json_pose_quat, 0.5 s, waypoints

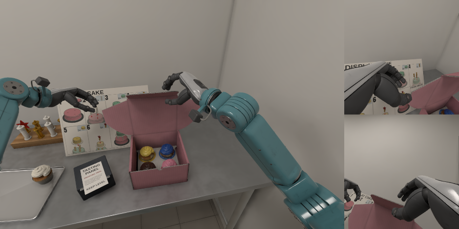R 571 -68 1216, 55 61 -58, 72 1 69, 30, tips 15 25 124, 21 69 126, 4 70 125. L 682 205 1130, 1 -74 -67, -100 -1 0, 30, tips 15 -24 124, 21 -69 125, 4 -69 125. Base. Head -9 35. Camera 135 -13 1444, 81 -13 -57, -15 -99 0
{"right": {"position": [0.571, -0.068, 1.216], "rotation": [0.039, 0.535, 0.709, 0.458], "gripper": 0.030, "thumb": [0.015, 0.025, 0.124], "index": [0.021, 0.069, 0.126], "middle": [0.004, 0.070, 0.125]}, "left": {"position": [0.682, 0.205, 1.130], "rotation": [0.286, 0.647, -0.644, 0.290], "gripper": 0.030, "thumb": [0.015, -0.024, 0.124], "index": [0.021, -0.069, 0.125], "middle": [0.004, -0.069, 0.125]}, "base": [0.000, 0.000, 0.000], "head": [-0.155, 0.608]}

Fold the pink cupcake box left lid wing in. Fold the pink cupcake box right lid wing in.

{"right": {"position": [0.627, -0.146, 1.204], "rotation": [-0.175, 0.610, 0.688, 0.351], "gripper": 0.029}, "left": {"position": [0.682, 0.205, 1.129], "gripper": 0.031, "thumb": [0.016, -0.023, 0.125], "index": [0.021, -0.070, 0.126], "middle": [0.003, -0.070, 0.125]}, "head": [-0.147, 0.607]}
